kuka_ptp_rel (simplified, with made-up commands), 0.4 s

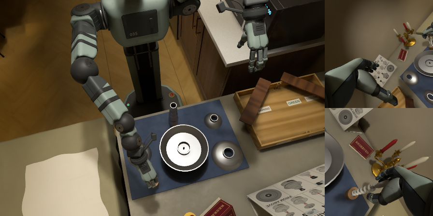R joints 100 8 45 54 29 -7 -43, 692 -96 187, 0 0 -100, 97 26 0, 39, tips 13 13 104, 18 65 105, 3 65 105, -10 66 102. L joints 167 -15 -41 94 -51 -36 15, 499 273 561, 0 0 -100, -100 0 0, 81, tips 13 10 103, 18 -89 104, 3 -89 105, -11 -90 102. Torso joints 819. Base. Camera 900 -66 1113, -47 8 -88, 23 97 -4

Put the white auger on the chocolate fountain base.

R: PTP_REL {A1 -0.16, A2 0.02, A3 -0.08, A4 -0.13, A5 -0.15, A6 -0.01, A7 -0.05}
R: GRIP(31.9)
R: SET_thumb({thumb_x 0.1, thumb_y 4.3, thumb_z -0.1})
R: SET_index({index_x 0.0, index_y -4.0, index_z 0.0})
R: SET_middle({middle_x 0.0, middle_y -3.8, middle_z 0.1})
R: SET_ring({ring_x 0.0, ring_y -4.3, ring_z 0.0})
